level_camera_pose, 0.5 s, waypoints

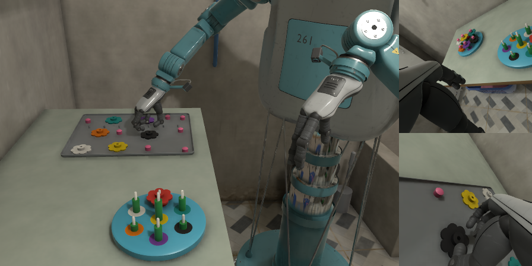R -154 486 995, 0 100 0, -77 0 -64, 19, tips 17 23 107, 17 71 108, 6 43 74. L 214 299 548, 0 100 0, 69 0 72, 96, tips 15 12 123, 21 -106 124, 4 -106 125. Base. Camera 1290, 1 44 90, 100 -2 0
R462621499500600500423500436019t500500500i500500500m500500500 L553575387500600500569500572096t500500500i500500500m500500500 B500500500

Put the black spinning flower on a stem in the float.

R462626499500600500423500436019
